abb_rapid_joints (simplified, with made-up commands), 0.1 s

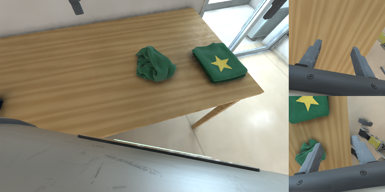R joints 113 52 -95 97 -74 101 -74, 441 -256 331, 0 0 -100, -87 -50 0, 60. L joints 105 52 -84 99 102 -107 -11, 437 251 332, 0 0 -100, -86 -50 0, 59. Torso joints 448. Base. Head 10 62. Camera 103 11 501, 46 8 -88, 17 -99 0
T_ROB_R: MoveAbsJ [113.2,52.3,-95.0,97.4,-74.0,101.5,-74.0], v10, fine, tool0;
T_ROB_R: g_MoveTo 59.9;
T_ROB_L: MoveAbsJ [105.1,52.1,-83.7,98.7,102.1,-106.5,-10.9], v10, fine, tool0;
T_ROB_L: g_MoveTo 59.5;
Set_torso [447.7];
Set_base [0.0,0.0,0.0];
Set_head [9.9,62.1];

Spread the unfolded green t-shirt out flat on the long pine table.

T_ROB_R: MoveAbsJ [113.2,52.4,-95.0,97.4,-74.0,101.4,-74.1], v400, fine, tool0;
T_ROB_L: MoveAbsJ [105.2,51.9,-83.7,98.6,102.1,-106.6,-10.8], v300, fine, tool0;
Set_base [4.0,0.2,6.3];
Set_head [10.0,62.0];
